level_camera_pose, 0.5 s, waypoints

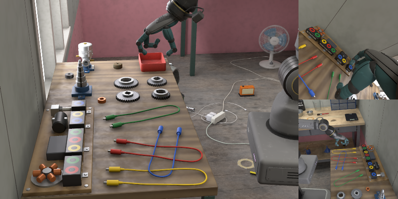R 17 394 1110, -2 100 3, -100 -2 -3, 34, tips 13 7 95, 13 70 94, 5 37 62. Camera 645, 0 43 90, 100 0 0
R504598528498600503400498497034t500500500i500500500m500500500

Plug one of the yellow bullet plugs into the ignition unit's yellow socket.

R493615509481598510420491441018t501511495i501490498
